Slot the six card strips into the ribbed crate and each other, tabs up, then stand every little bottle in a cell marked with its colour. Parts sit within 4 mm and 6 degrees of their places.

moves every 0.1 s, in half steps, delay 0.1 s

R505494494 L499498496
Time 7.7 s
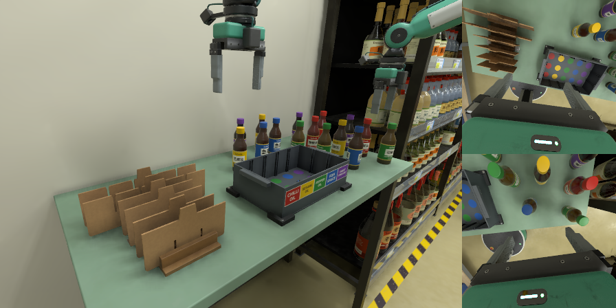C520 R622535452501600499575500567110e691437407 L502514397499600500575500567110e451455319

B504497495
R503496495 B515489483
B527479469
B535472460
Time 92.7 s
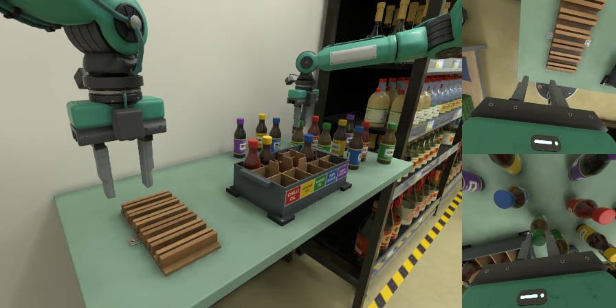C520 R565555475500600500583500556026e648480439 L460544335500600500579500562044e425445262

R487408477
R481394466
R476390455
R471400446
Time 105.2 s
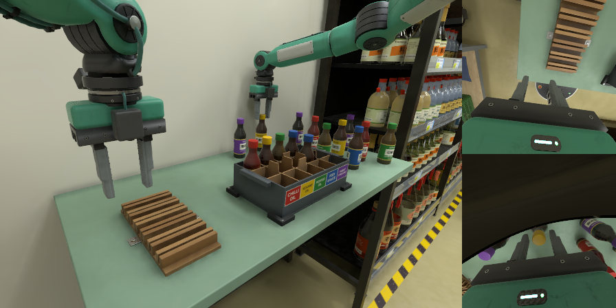C520 R534555503500600500583500556044e600475442 L460544335500600500579500562044e425445262

hold
R504496499500500500473
R504498499
hold
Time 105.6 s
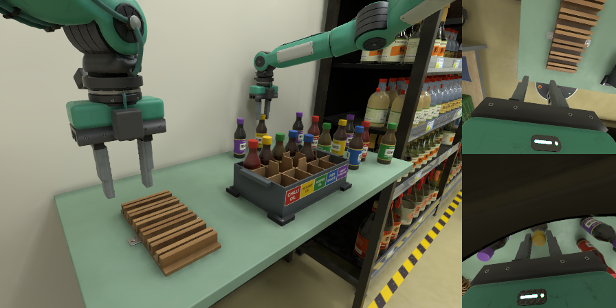C520 R534555503501600500583500556027e599475441 L460544335500600500579500562044e425445262

hold
hold
hold
R502478485
R503456468
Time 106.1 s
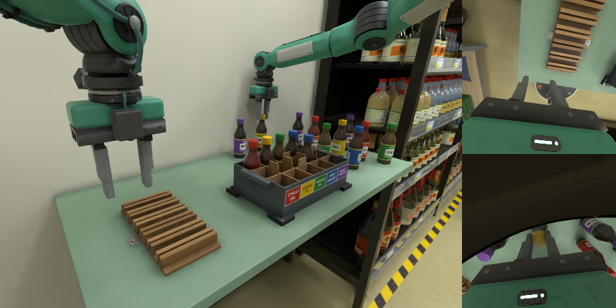C520 R534555503501600500583499556026e599475441 L460544335500600500579500562044e425445262

R503438443e568494517
R505432421
R504432409
R501434408
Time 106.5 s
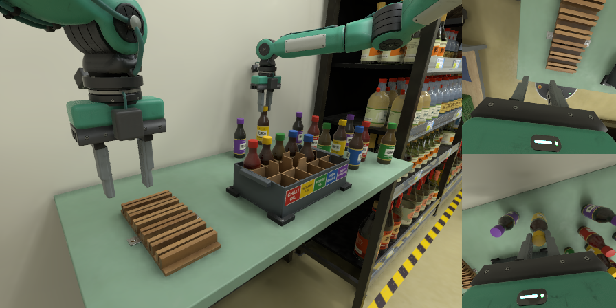C520 R534543491501600500583499556026e612475444 L460544335500600500579500562044e425445262

R501436406
R501436408
R501436408
R501436408e520490504
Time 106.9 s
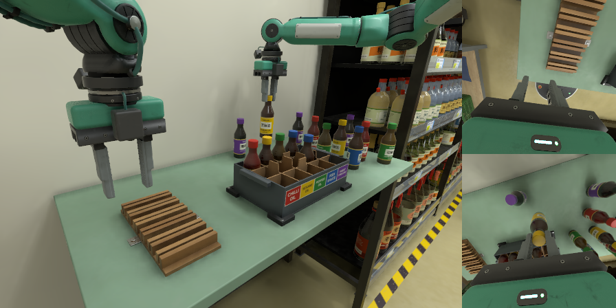C520 R534531472501600500583499556026e623475445 L460544335500600500579500562044e425445262

R503436407e514488506
R503436407
R501436408
R501438406
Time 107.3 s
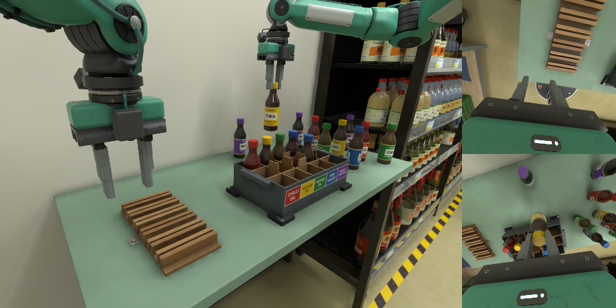C520 R535518453501600500583499556026e626473446 L460544335500600500579500562044e425445262

R501454401
R502470397e489492503
R501484393e485486507
R501490393e478490504
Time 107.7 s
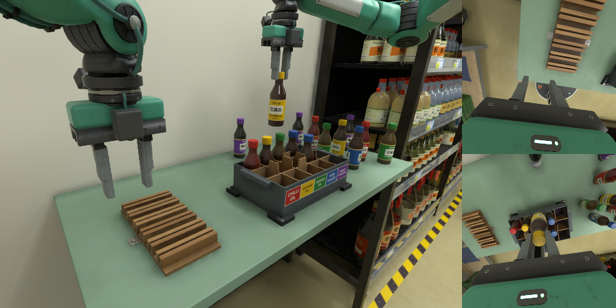C520 R535511433501600500583499556026e625473446 L460544335500600500579500562044e425445262

R502486395e471482507
R502482403e468484505
R502514424e478508496
R503558447e492534486
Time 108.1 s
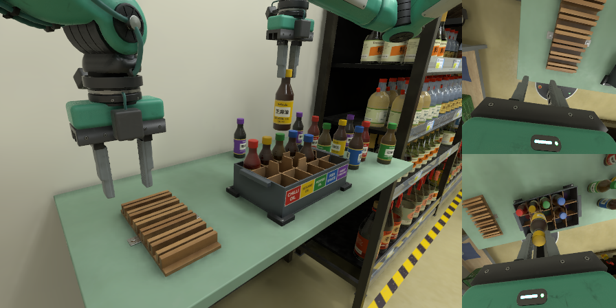C520 R535509413500600500583499556026e620469447 L460544335500600500579500562044e425445262

R505574474e504538484
R505564490e509530487
R504538499e504516493
R502512499501500502500
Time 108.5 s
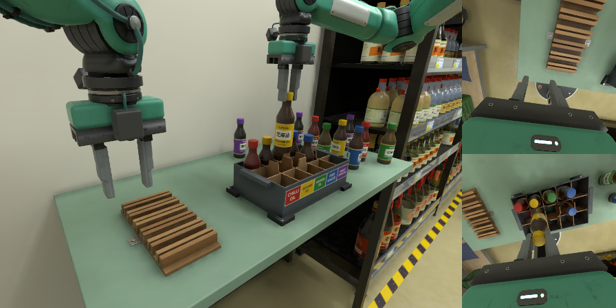C520 R535523408501600500583500556026e619476444 L460544335500600500579500562044e425445262

hold
hold
R504524501
R502556501499500498500
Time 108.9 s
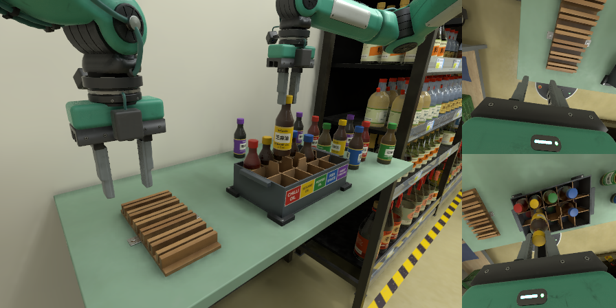C520 R535524408500600500583500556026e620477444 L460544335500600500579500562044e425445262

R504582501
R502590499
R504594499
R502590499e503530482
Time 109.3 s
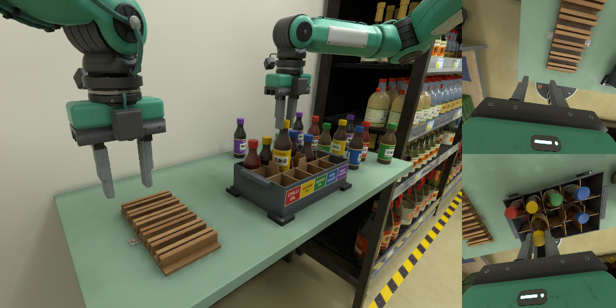C520 R535542408501600500583499556026e621483441 L460544335500600500579500562044e425445262

R504564499
R502534499500500500518
hold
hold
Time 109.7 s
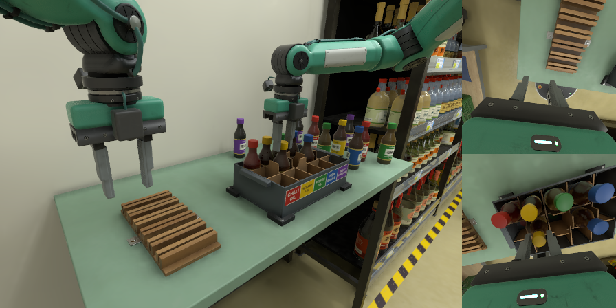C520 R535554408501600500583499556043e622488438 L460544335500600500579500562044e425445262

hold
hold
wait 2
R504470499
R504442501
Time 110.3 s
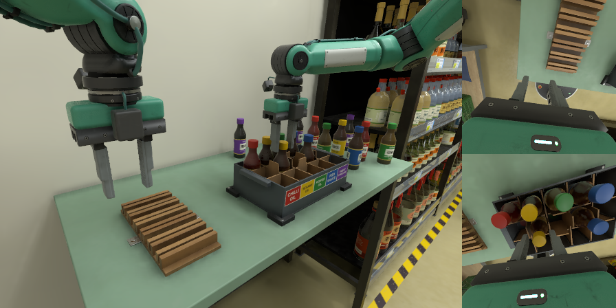C520 R535553408501600500583499556044e622488438 L460544335500600500579500562044e425445262

R511432509
R523444522
R544478547
R562514565e572476510
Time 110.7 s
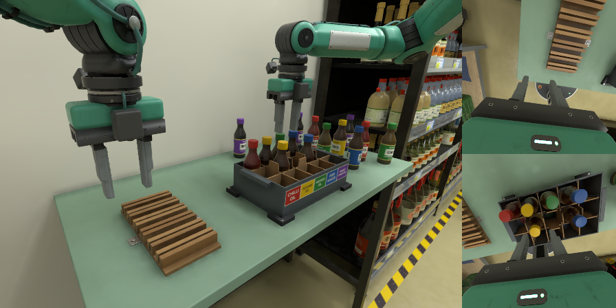C520 R537541411501600500583499556044e624484441 L460544335500600500579500562044e425445262

R574522578e584472508
R577508581501500502500e585466505
R576500584e582466502
R576498584e577466500
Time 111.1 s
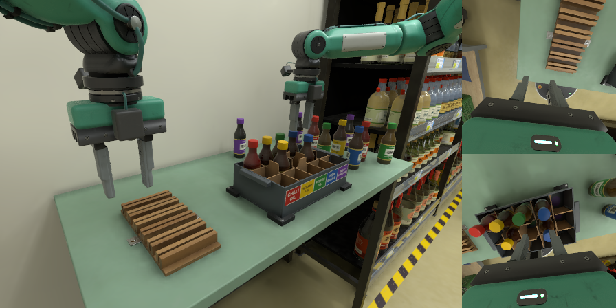C520 R552544427500600500583500556044e640478443 L460544335500600500579500562044e425445262

R576500584e572466497
R576502584
R576502584
R577504583
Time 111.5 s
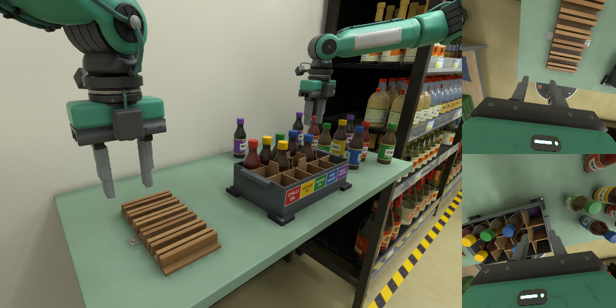C520 R567545445500600500583500556044e656471442 L460544335500600500579500562044e425445262

R577502581
R574502580
R563502571
R550502554e520482496
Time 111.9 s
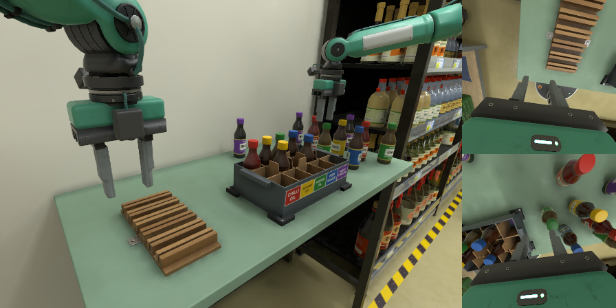C520 R582545462500600499583500556044e667465439 L460544335500600500579500562044e425445262

R530500529
hold
R502498499
hold
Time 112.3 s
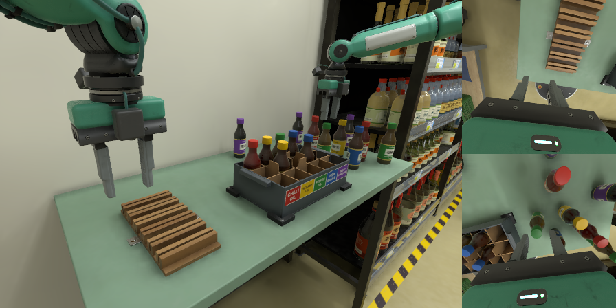C520 R587546468500600499583500556044e671463439 L460544335500600500579500562044e425445262

R499502498
R496520493
R494540487
R497544489
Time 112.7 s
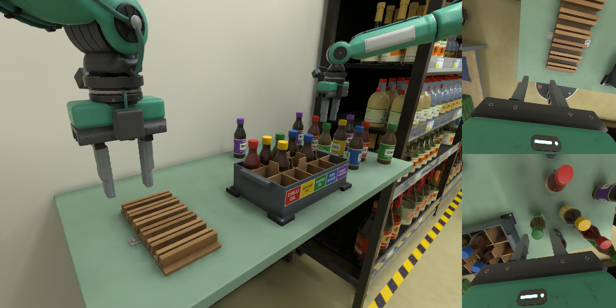C520 R587549467500600499583500556044e670463439 L460544335500600500579500562044e425445262

R498534494
R502516499
hold
hold
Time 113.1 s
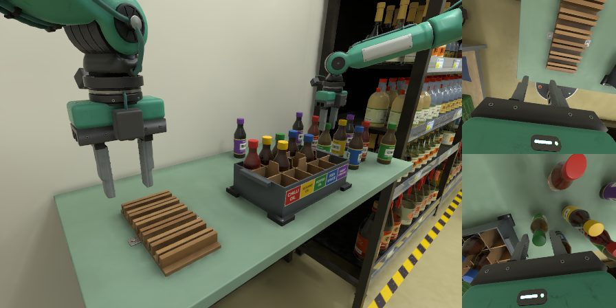C520 R586555467500600499583500556044e668467438 L460544335500600500579500562044e425445262

R501498498500500500473
hold
R499500498
hold
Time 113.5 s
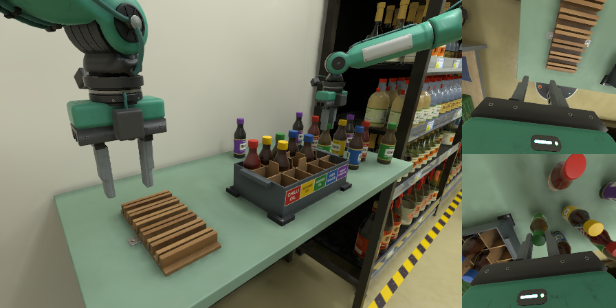C520 R586555467500600499583500556027e668467438 L460544335500600500579500562044e425445262

hold
hold
R495474491
R488446483
R477418472
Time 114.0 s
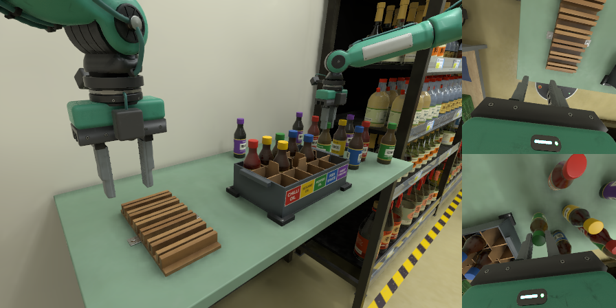C520 R585552466500600499583500556026e668466438 L460544335500600500579500562044e424445262

R469406459
R463402453e490476514
R460406450e484474517
R456412444
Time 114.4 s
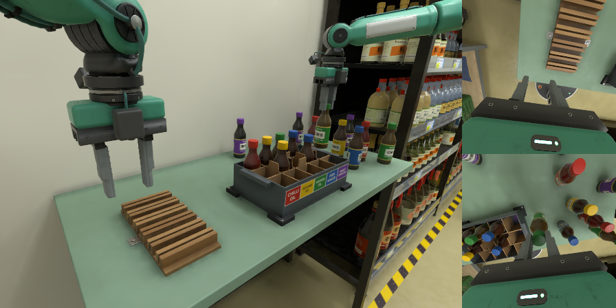C520 R579534458501600500583500556026e669462440 L460544335500600500579500562044e425445262

R452420437
R448426432
R446430431
R445438429
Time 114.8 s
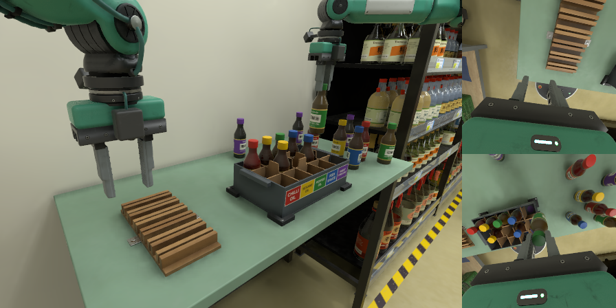C520 R569518445501600500583500556026e663459444 L460544335500600500579500562044e424445262

R442448426
R438472421
R435490417e413518516
R438484419e412514514
